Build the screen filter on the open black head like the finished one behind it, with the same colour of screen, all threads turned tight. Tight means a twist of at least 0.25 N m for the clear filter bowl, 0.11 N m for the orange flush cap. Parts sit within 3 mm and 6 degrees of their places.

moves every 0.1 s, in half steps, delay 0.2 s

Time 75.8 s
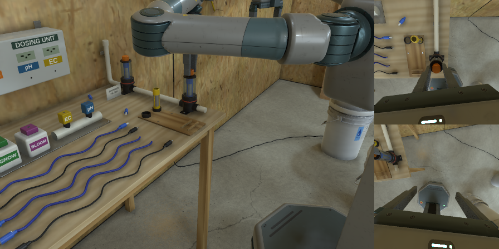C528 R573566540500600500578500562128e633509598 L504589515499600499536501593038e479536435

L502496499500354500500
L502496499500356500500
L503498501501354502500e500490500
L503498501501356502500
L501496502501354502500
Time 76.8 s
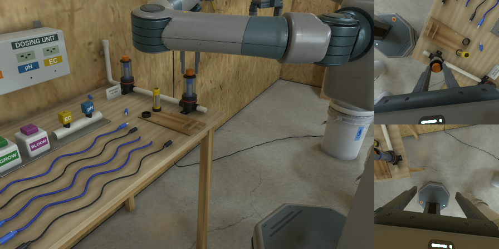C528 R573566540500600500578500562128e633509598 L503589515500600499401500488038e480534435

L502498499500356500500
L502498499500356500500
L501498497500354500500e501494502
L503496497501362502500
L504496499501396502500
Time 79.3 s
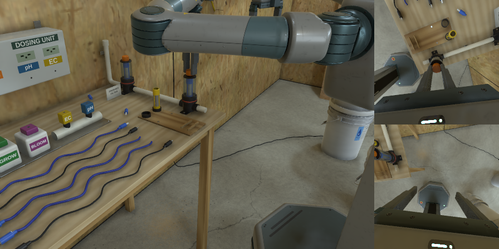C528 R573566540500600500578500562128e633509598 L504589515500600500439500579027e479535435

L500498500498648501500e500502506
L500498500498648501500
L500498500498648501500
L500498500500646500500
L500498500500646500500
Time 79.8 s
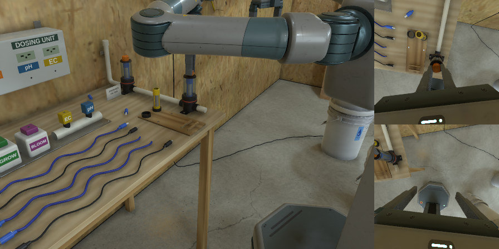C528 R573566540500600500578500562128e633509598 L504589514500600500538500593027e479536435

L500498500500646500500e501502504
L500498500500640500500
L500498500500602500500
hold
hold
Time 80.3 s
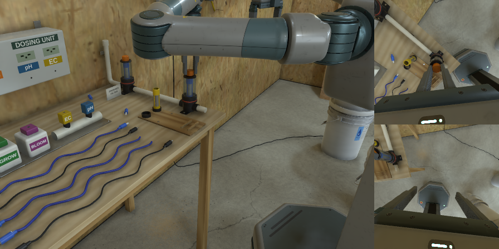C528 R573566540500600500578500562128e633509598 L503589514500600500599500515027e479537435

hold
hold
L503498501500500500500
hold
L503498501500498500511
L503498501500492500500
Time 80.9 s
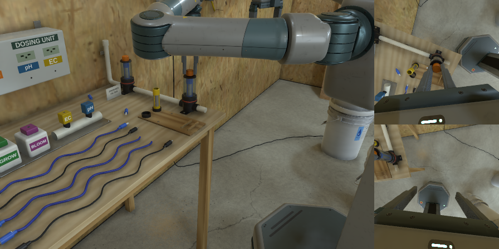C528 R573566540500600500578500562128e633509598 L503589514500600500599500490027e479537435

L503498501500466500500
L504498499501424502500
L504496499501386502500
L504496499501364502500e500494500
L504498500500356500500
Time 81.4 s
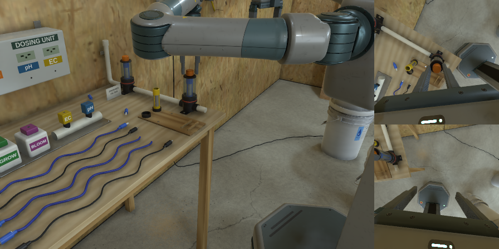C528 R573566540500600500578500562128e633509598 L503589514500600500599500514038e479537435

L504498500500354500500
L505498502500354500500
L503496501501354502500e500492500
L503498501501354502500
L503498501503354501500
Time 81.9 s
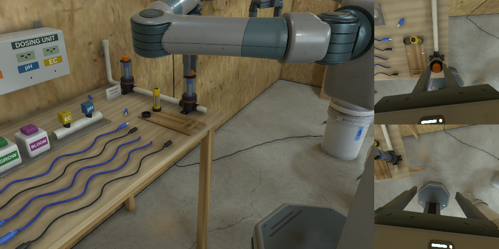C528 R573566540500600500578500562128e633509598 L504589515500600499540501592038e479536435

L503496501503354501500
L503498501502354499500
L503498501500354500500e500496504
L503498501500354500500
L503498501501354502500
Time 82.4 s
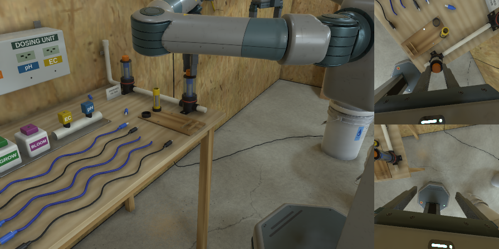C528 R573566540500600500578500562128e633509598 L503589515500600500441500581038e479535435

L502498499501354502500e500494500
L502498499501352502500
L499496498501352502500
L502496499501354502500
L502498499503354501500e501494502
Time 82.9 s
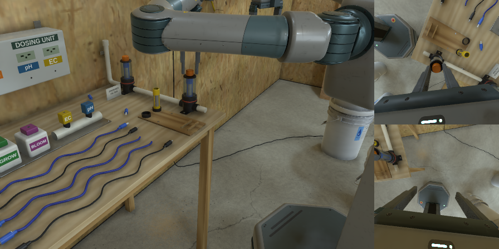C528 R573566540500600500578500562128e633509598 L503589515500600499401499490038e479534435

L502498499502354499500
L501498497502354499500
L503498497500354500500e501494502
L503498497500354500500
L504498499501376502500
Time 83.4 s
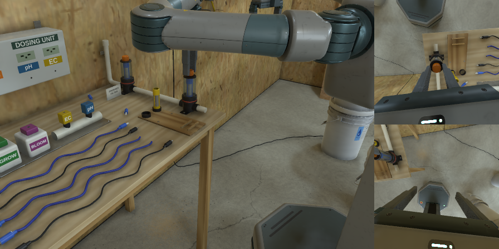C528 R573566540500600500578500562128e633508598 L503589515500600500458500409038e479533434

L504496499501416502500
L504498499500460500481
L502498499500492500500
L502498499500532500500
L502498499498578501500
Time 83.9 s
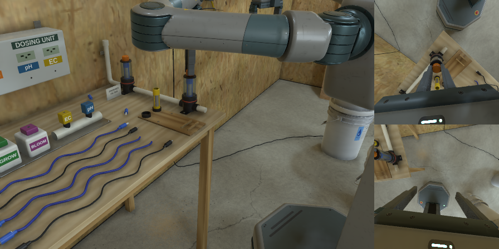C528 R573566540500600500578500562128e633509598 L503589515500600500524500403027e480532434

L503498501498616501500e500500504
L503498501498636501490
L503498501498644501500
L503498501498646501500
L503498501498648501500
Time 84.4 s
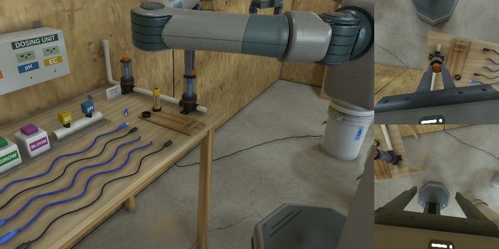C528 R573566540500600500578500562128e633509598 L503589515499600500461500408027e480532434

L503498501498648501500e500502504
L503498501498648501500
L503498501498646501500
L504498500498646501500
L504498500500646500500
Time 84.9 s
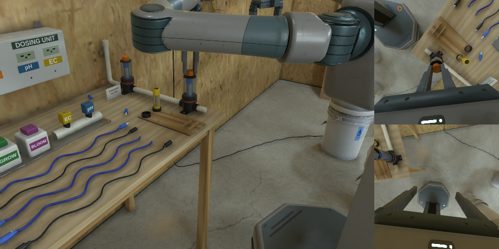C528 R573566540500600500578500562128e633509598 L503589515500600500401500487027e479533434

L504498500500648500500
L504498500500648500500e500506506
L504498499500648500500
L504498499497648499500
L504498499497646499500
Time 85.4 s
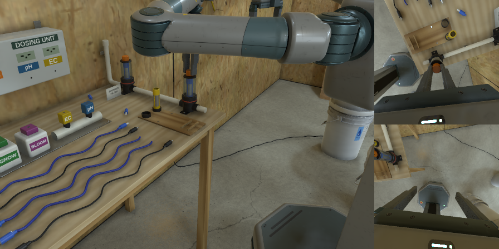C528 R573566540500600500578500562128e633509598 L504589515499600500439500579027e479535435

Re499504498 L504498499498646501500e500502504
L504498499498646501500
L504498499498648501500
L502498499497648499500
L502498499498648501500
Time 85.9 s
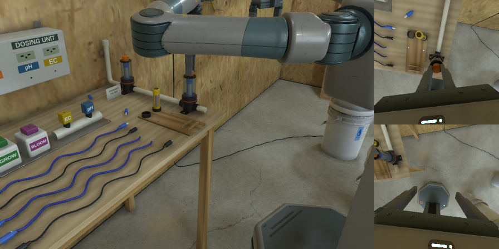C528 R573566540500600500578500562128e633509598 L504589514499600500538500593027e479536434

L502498499498648501500e500504506
L502498499498648501500
L502498499498622501500
L502498499498578501500
hold
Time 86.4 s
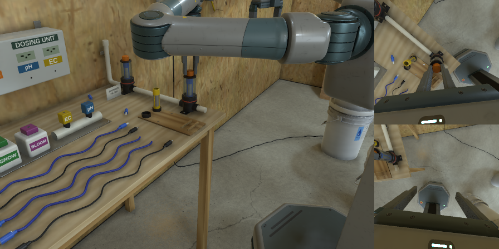C528 R573566540500600500578500562128e633508598 L503589514500600500599500514027e479537434

hold
hold
hold
L504498499500496500511
L504498499501484502500
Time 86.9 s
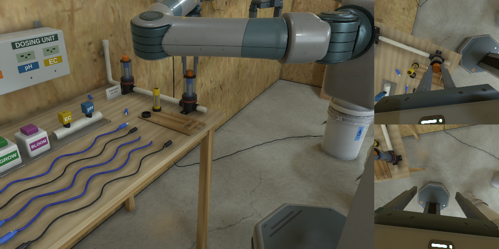C528 R573566540500600500578500562128e633508598 L503589514500600500599500490027e479538435

L504496499501450502500
Re500504500 L503496501501412502500e501494502
L503496501500384500500
L504498500500370500500
L504498500500368500500
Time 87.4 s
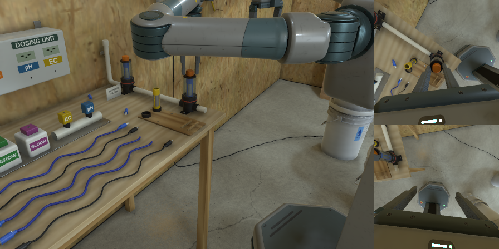C528 R573566540500600500578500562128e633508598 L503589514499600500598501521038e479537435

L504498500501366502500
L503498501501366502500e500490500
L503498501501366502500
L503496501502366499500
L503498501502366499500
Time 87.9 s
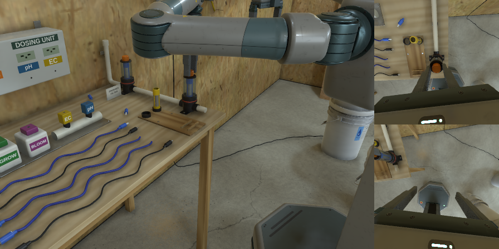C528 R573566540500600500578500562128e633508598 L504589515499600500541501591038e479537435

L503498501502366499500
L503498501500366500500
L503498501501366502500
L502496499501366502500e501490502
L502498499501366502500
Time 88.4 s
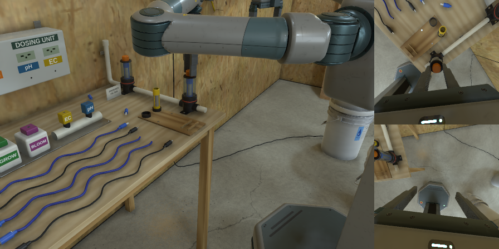C528 R573566540500600500578500562128e633508598 L504589515500600500449500586038e479535435

L502496499500366500500
L502498499500366500500
L502498499500366500500
L502498499501366502500
L502498499501366502500e499492498
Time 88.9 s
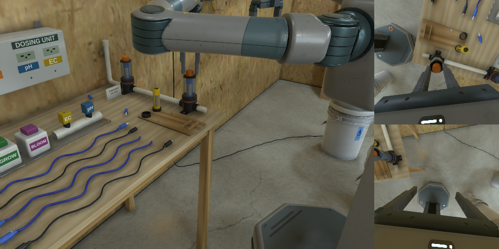C528 R573566540500600500578500562128e633509598 L503589515500600499400500508038e479534435

L502496499501366502500
L502496499501374502500
L502498499500404500500
L502498499500442500481
L502498499500480500500
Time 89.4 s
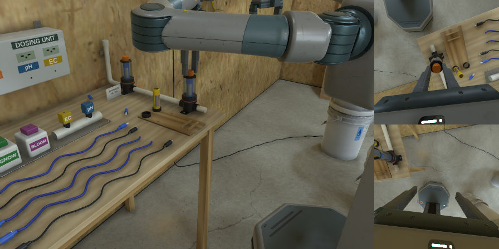C528 R573566540500600500578500562128e633508598 L503589515499600499434499425038e479533434

L503498501500510500500
L503498501500552500500
L504498500500590500500
L504498500500616500500e500504504
L504498500500628500500
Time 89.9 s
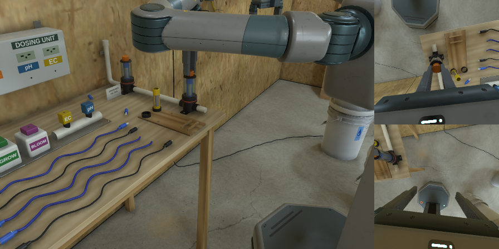C528 R573566540500600500578500562128e633508598 L503589515500600499435499424027e479533435

L504498500500630500500
L504498500500632500500
L504498500499632498500
Re500506500 L504498500499632498500e501502502
L504498500499632498500
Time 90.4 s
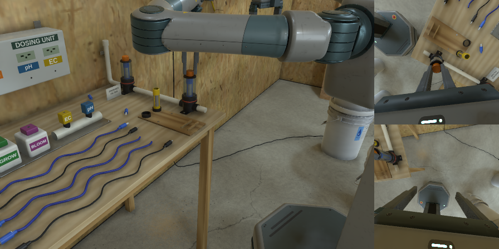C528 R573566540500600500578500562128e633508598 L503589515499600500400499504027e479534435

L504498499499632498500
L504498499499634498500
L504498499499634498500
L504498499498632501500e500504506
L504498499498632501500
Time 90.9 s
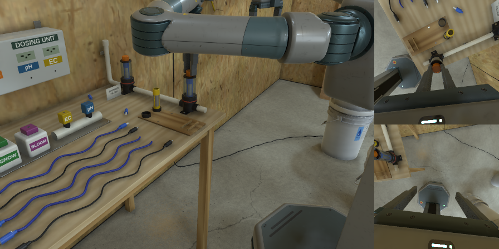C528 R573566540500600500578500562128e633508598 L504589515500600500445500583027e479535435

L504498499498632501500
L504498499498632501500
L502498499497632499500
L502498499498632501500e500504506
L502498499498622501500
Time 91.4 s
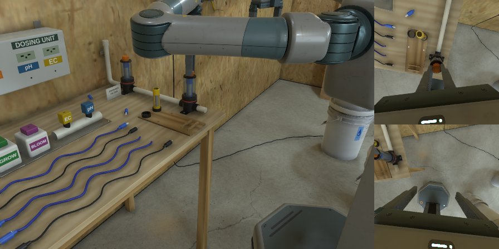C528 R573566540500600500578500562128e633508598 L504590514499600500535500594027e479536434

L502498499498610501500
L502498499498588501500
L502498499498568501500
L503498501500542500500
hold
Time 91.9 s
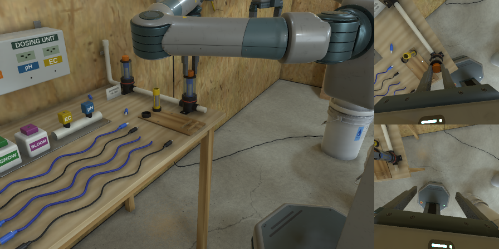C528 R573566540500600500578500562128e633508598 L503590514500600500591500542027e479537435

hold
hold
hold
L504498499500500500516
L504496499
hold
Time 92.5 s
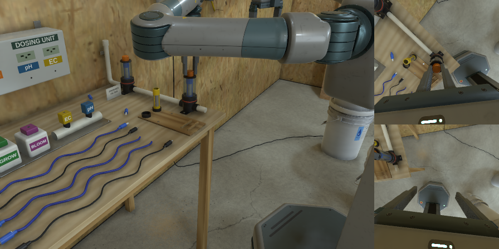C528 R573566540500600500578500562128e633508598 L503590514500600500595500530027e479538435

hold
L502494499501500502537
L502484499
L506468500
L517438495e500470506
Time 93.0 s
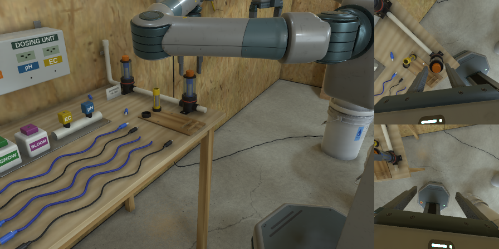C528 R573566540500600500578500562128e633508598 L504589514500600500595500530072e479537435

L530414490e502448506
L554404478e504426500
L572412469e506432504
L581430465e506442504
L575450468
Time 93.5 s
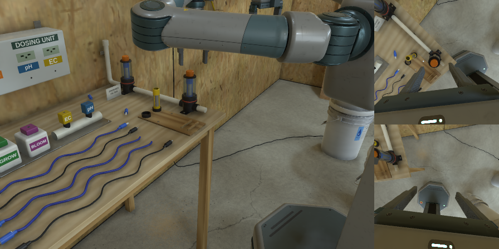C528 R573566540500600500578500562128e633509598 L507578513499600500595501530080e480530435

L559470476499500498500
L543482483
L526490490
hold
hold
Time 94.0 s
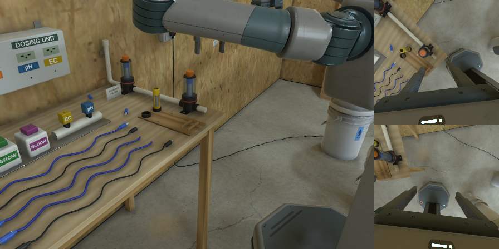C528 R573566540500600500578500562128e633508598 L521568507499600500595501530080e481521436

hold
hold
hold
hold
hold
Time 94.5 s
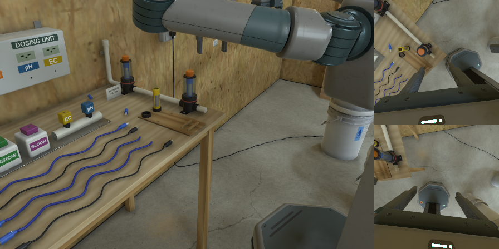C528 R573566540500600500578500562128e633508598 L522567507500600500595500530080e481521436

hold
hold
hold
hold
hold
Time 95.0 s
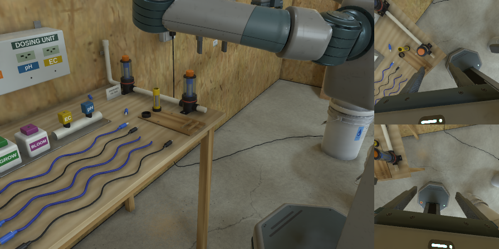C528 R573566540500600500578500562128e633508598 L522567507500600500595500530080e481521436

done
